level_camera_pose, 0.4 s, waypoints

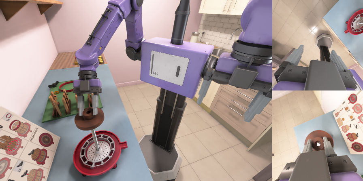R -175 331 340, 6 77 -63, -100 0 -10, 40. L 224 201 235, 0 100 0, -81 0 58, 94. Base. Camera 1468, 1 56 83, 100 -2 0
R456583335506577437400500490040 L556550309500600500419500558094 B500500500

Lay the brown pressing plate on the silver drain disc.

R458616331507576436401500489030
